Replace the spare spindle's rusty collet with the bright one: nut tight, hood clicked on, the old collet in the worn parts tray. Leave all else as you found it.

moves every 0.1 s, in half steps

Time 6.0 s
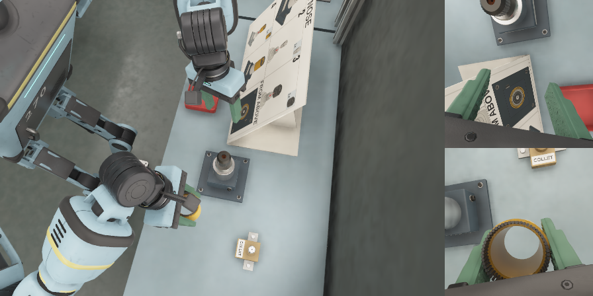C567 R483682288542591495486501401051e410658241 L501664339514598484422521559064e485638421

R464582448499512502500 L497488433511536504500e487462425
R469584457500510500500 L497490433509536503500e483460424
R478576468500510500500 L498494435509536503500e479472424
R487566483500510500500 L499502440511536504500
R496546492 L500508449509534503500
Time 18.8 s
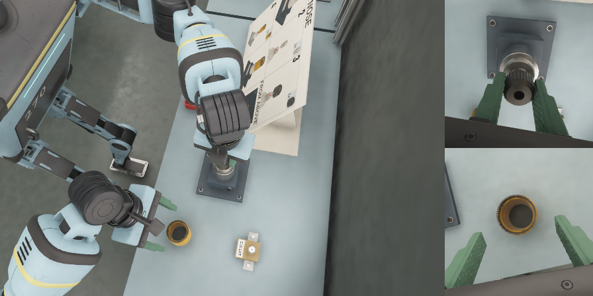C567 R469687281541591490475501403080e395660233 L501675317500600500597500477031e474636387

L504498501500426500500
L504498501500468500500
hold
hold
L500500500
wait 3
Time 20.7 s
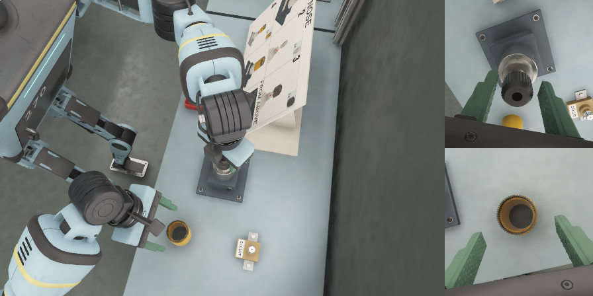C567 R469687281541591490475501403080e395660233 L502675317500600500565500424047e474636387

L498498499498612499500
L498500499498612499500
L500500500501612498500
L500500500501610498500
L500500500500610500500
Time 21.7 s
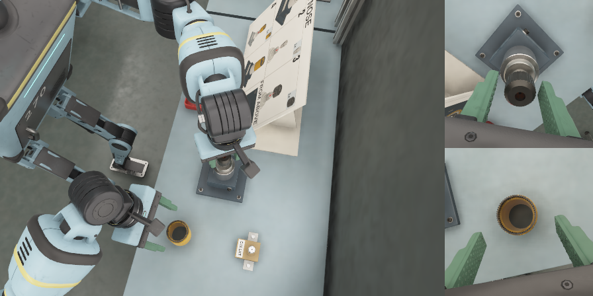C567 R469687281541591490475501403080e395660233 L501675317500600500403500478047e475634388

L500500500500612500500
L501500498500612500500
L500500500501610498500
L500500500501610498500
L500500500500612500500
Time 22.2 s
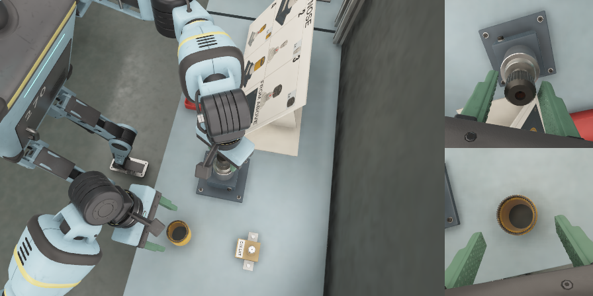C567 R469687281541591490475501403080e395660233 L502675317500600500431500572047e475634388

L500500500500612500500
L500500500500610500500
L500500500500610500500
L500500500500612500500
L500500500500612500500
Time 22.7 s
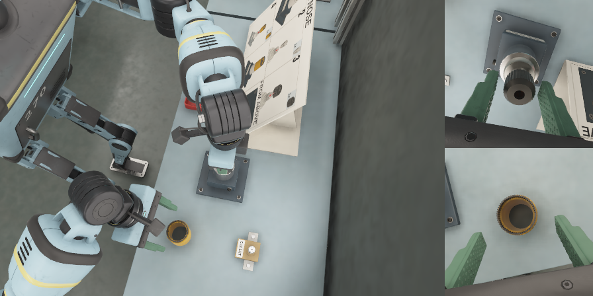C567 R469687281541591490475501403080e395660233 L502675317500600500526500596047e474634388

L500500500500610500500
L500500500500610500500
L500500500498582499500
L500500500500538500500
L500500500
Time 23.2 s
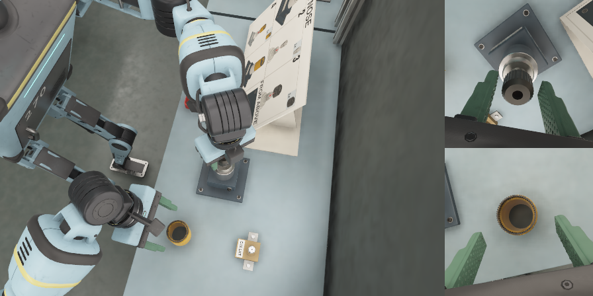C567 R469687281541591490475501403080e395660233 L502675317500600500587500550047e475633388

L498500499501500498460
L500500500500500500460
L502500501500500500462
hold
hold
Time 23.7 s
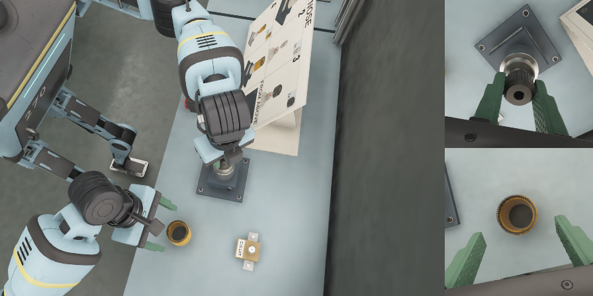C567 R469687281541591490475501403080e395660233 L501675317500600500587500550031e474633388

L502500501500470500500
L502498501500426500500
L502498501500398500500
L502498501500390500500
L502498501500388500500
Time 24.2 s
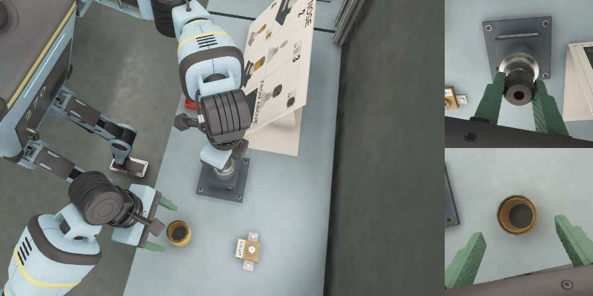C567 R469687281541591490475501403080e395660233 L501675317500600500539500592031e474633388

L502498501500388500500
L500498500500388500500
L501498498500388500500
L501498498499390502500
L501498498499390502500
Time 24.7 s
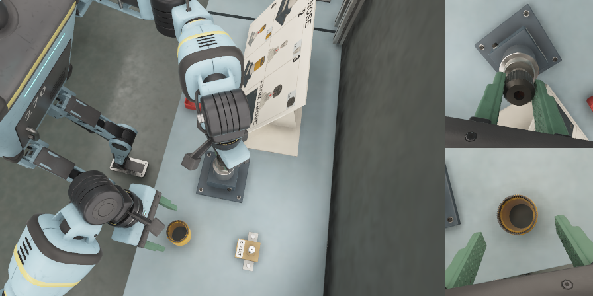C567 R469687281541591490475501403080e395660233 L501675317500600500441500581031e474633388

L501498498500388500500e499510497
L501498498500388500500
L503498499500390500500
L503498499500390500500
L503498497500388500500
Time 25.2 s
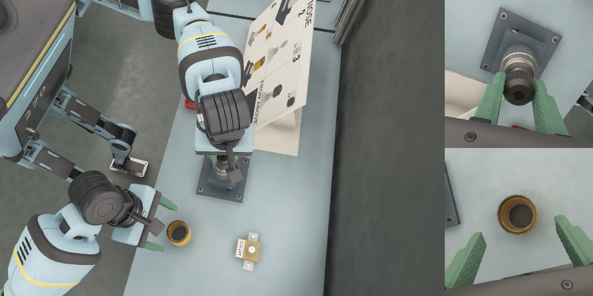C567 R469687281541591490475501403080e395660233 L501675317500600500400500491031e475635388

L503498497500388500500
L503498497498388499500
L503498497498388499500
L503498497500390500500
L505498498498390499500
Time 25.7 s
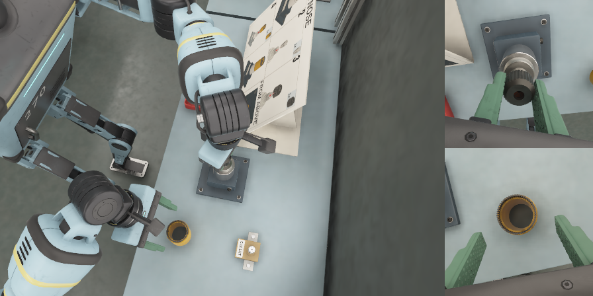C567 R469687281541591490475501403080e395660233 L501675317500600501456501410031e474635387

L505498498498388499500
L504498500500388500500
L504498500498388499500
L504498500498388499500
L504498500500388500500
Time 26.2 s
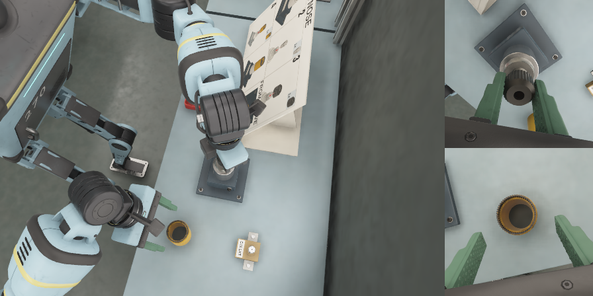C567 R469687281541591490475501403080e395660233 L501675317500600500554500416031e474636388

L504498500500388500500
L504498500498388499500
L504498500500390500500
L504498501500418500500
L504498501498462499500
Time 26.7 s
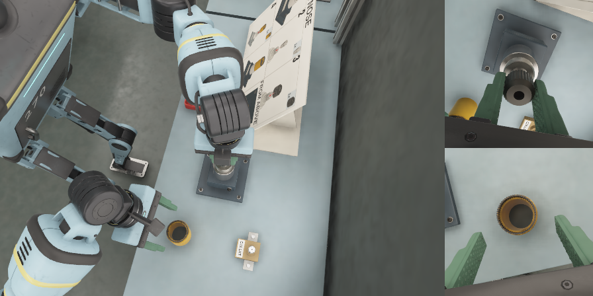C567 R469687281541591490475501403080e395660233 L501675317500600500600500495031e474636387

L502498501500490500500
hold
L502498501500500500516
hold
L502500501
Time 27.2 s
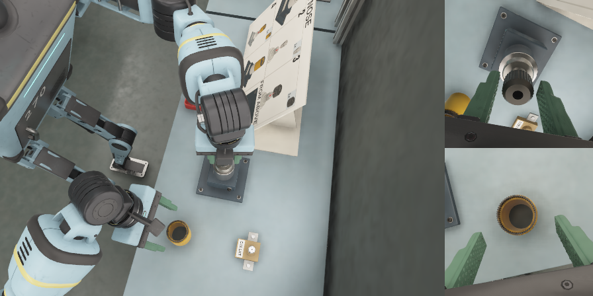C567 R469687281541591490475501403080e395660233 L501675317500600500600500500047e474636387

hold
hold
L500500500500530500500
L500500500500574500500
L500500500500602500500
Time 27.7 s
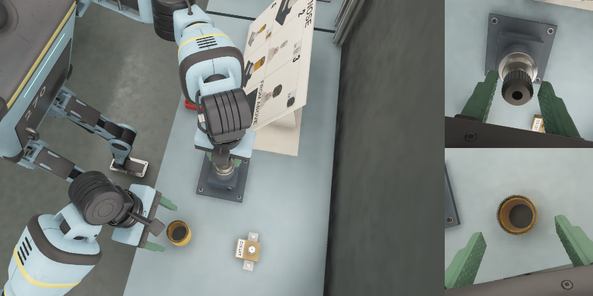C567 R469687281541591490475501403080e395660233 L501675317500600500594500465047e474636387

L500500500500610500500
L500500500498610499500
L500500500498610499500
L500500500501610498500
L500498500501612498500
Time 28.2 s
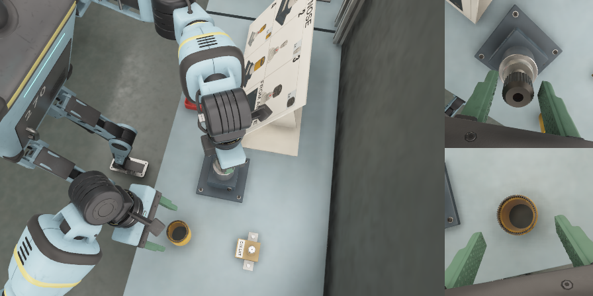C567 R469687281541591490475501403080e395660233 L501675317500600500519500402047e474635388

L500500500500612500500
L500500500500610500500
L500500500500610500500
L500500500500612500500
L500500500500612500500
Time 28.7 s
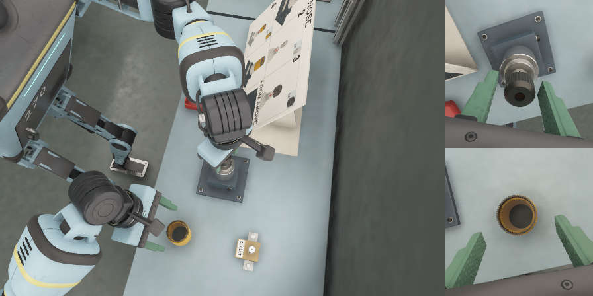C567 R469687281541591490475501403080e395660233 L502675317500600501426500433047e474634388

L501500498498610499500
L500500500498610499500
L500500500500612500500
L500500500501612498500
L500500500501610498500
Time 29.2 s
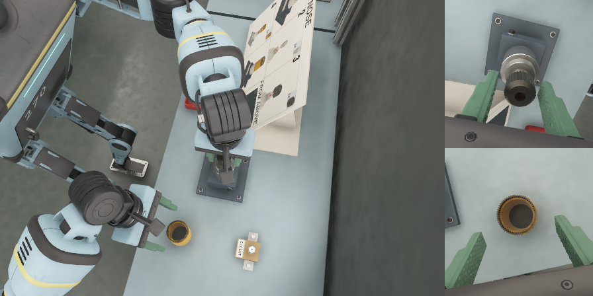C567 R469687281541591490475501403080e395660233 L501675317500600500404500529047e474634388

L500500500500610500500
L500500500500610500500
L500500500500612500500
L500500500500612500500
L500500500500610500500
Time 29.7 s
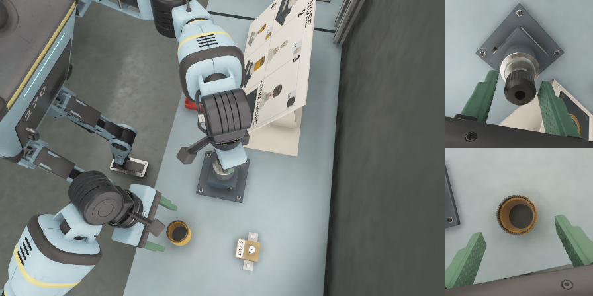C567 R469687281541591490475501403080e395660233 L502675317500600500476500597047e474633388

L500500500500610500500
L500500500500610500500
L500500500500612500500
L500500500500612500500
L500500500498610499500
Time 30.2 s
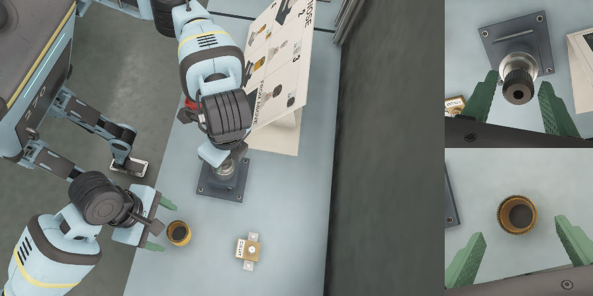C567 R469687281541591490475501403080e395660233 L502675317500600500570500571047e474633388

L500500500498582499500
L500500500500538500500
hold
L500500500501500498460
L500500500501500498460
